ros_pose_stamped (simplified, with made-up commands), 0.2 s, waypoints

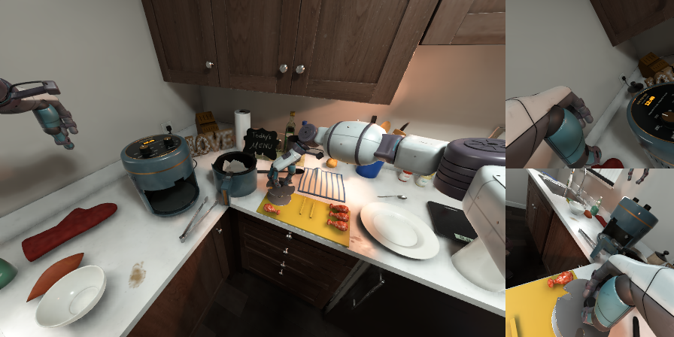R 750 -137 1020, -1 -2 -100, -14 99 -2, 19, tips 22 37 153, 34 74 154, 9 80 154. L 599 549 1332, 22 13 -97, -82 -51 -25, 49, tips 22 -23 153, 30 -93 154, 6 -93 154. Base. Head 0 36. Camera 138 -1 1548, 81 0 -59, 0 -100 0
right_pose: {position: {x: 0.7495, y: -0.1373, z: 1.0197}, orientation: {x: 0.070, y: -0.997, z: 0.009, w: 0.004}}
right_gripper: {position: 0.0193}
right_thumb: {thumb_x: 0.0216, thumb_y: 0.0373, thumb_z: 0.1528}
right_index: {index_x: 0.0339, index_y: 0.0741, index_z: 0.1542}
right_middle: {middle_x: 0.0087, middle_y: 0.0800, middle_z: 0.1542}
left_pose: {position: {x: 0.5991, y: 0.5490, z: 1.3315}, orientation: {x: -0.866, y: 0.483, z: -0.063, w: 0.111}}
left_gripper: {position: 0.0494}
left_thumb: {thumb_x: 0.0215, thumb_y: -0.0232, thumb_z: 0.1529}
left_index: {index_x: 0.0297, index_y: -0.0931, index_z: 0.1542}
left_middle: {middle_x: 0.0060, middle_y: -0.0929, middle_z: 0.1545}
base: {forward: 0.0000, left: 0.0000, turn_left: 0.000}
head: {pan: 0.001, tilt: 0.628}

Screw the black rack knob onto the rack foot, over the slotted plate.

right_pose: {position: {x: 0.7486, y: -0.1349, z: 1.0187}, orientation: {x: -0.126, y: -0.992, z: -0.001, w: 0.001}}
right_gripper: {position: 0.0000}
right_thumb: {thumb_x: 0.0246, thumb_y: 0.0653, thumb_z: 0.1428}
right_index: {index_x: 0.0319, index_y: 0.0611, index_z: 0.1492}
right_middle: {middle_x: 0.0077, middle_y: 0.0660, middle_z: 0.1482}
left_pose: {position: {x: 0.5992, y: 0.5495, z: 1.3300}, orientation: {x: -0.867, y: 0.483, z: -0.062, w: 0.111}}
left_gripper: {position: 0.0491}
left_thumb: {thumb_x: 0.0217, thumb_y: -0.0231, thumb_z: 0.1529}
left_index: {index_x: 0.0296, index_y: -0.0931, index_z: 0.1542}
left_middle: {middle_x: 0.0060, middle_y: -0.0930, middle_z: 0.1550}
base: {forward: -0.0001, left: 0.0001, turn_left: 0.000}
